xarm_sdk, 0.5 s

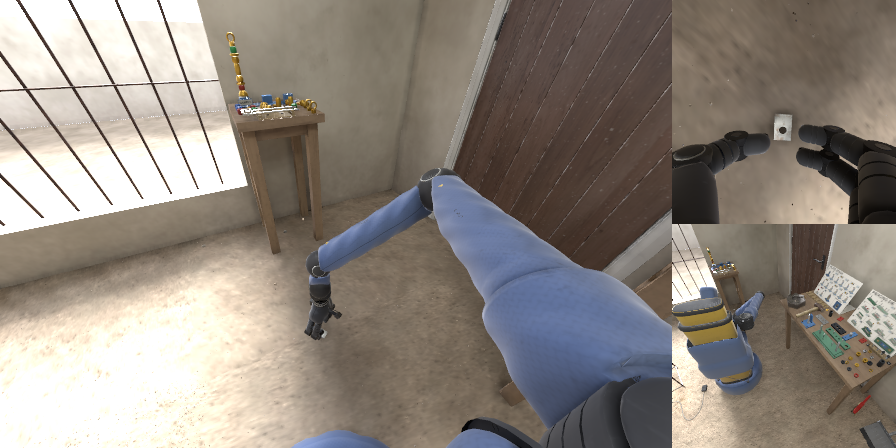R 610 -79 67, -1 1 -100, -70 71 2, 31, tips 0 -27 159, 15 26 160, -15 26 160. Base. Head -14 38. Camera 138 -24 983, 76 -19 -62, -24 -97 0
arm.set_servo_cartesian([610.1, -79.5, 66.8, 179.0, 0.1, -135.4])
arm.set_gripper_position(172)
arm.move_thumb(0.0, -27.5, 158.9)
arm.move_index(15.2, 25.8, 159.8)
arm.move_middle(-15.2, 25.8, 160.2)
base.move(0.0, 0.0, 0.0)
head.move(-13.9, 38.0)

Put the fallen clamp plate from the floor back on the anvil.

arm.set_servo_cartesian([614.4, -76.3, 32.0, 179.0, 0.1, -135.4])
arm.set_gripper_position(174)
arm.move_thumb(0.0, -27.5, 158.5)
arm.move_index(15.2, 26.4, 160.1)
arm.move_middle(-15.2, 26.2, 160.4)
